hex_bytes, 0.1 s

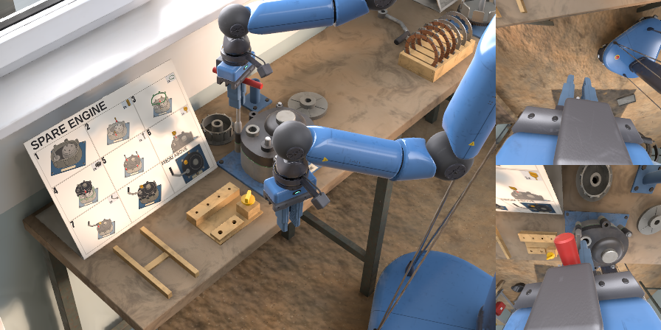R -29 1201 1463, 0 100 0, 51 0 86, 10. L 80 1215 1089, 0 100 0, 88 0 47, 19. Base. Camera 1402, 0 70 72, 100 0 0

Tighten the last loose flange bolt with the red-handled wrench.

8058038007FA7F8AC0FFF800800800800800800CD7800800800
